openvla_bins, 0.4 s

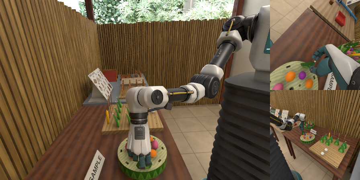R 35 244 482, 6 82 57, -2 57 -82, 27, tips 15 26 124, 24 68 126, 7 68 125, -10 40 66, -21 39 60. Base. Camera 493, -4 -94 -33

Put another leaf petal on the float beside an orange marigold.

123 83 122 128 136 134 73 128 128 128 128 128 128 128 128 128 128 128 128 128 128 128 128 128 128
